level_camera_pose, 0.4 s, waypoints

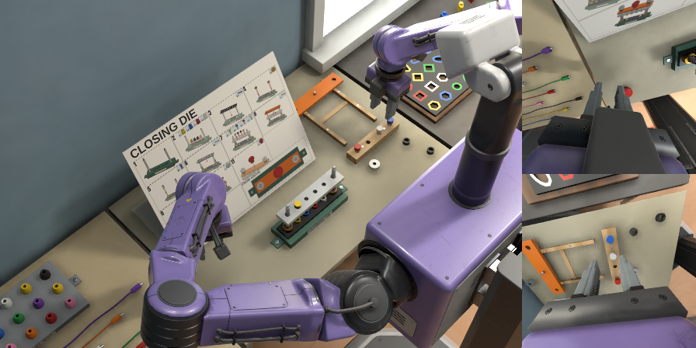R 260 1393 1187, -1 100 0, 69 0 -73, 36. L -137 1364 784, 0 100 0, 97 0 24, 26. Base. Camera 1496, -2 81 58, 100 2 0
R565848547499600500569500427036 L466841446500600500597500524026 B500500500

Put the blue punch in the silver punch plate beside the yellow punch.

R572853551500600500569500427036 B500500501
